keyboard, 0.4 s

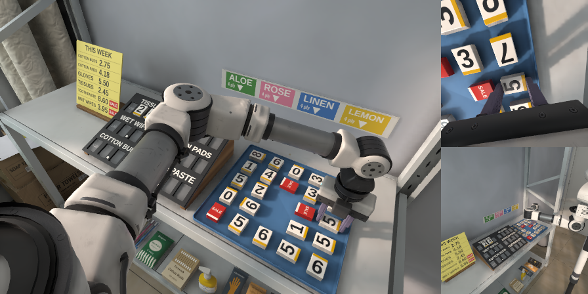R 293 544 347, 0 100 0, 84 0 -54, 45. Base. Camera 567, 2 66 75, 100 -2 0

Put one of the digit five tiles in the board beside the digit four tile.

> a5 r20 w3 e1 x6
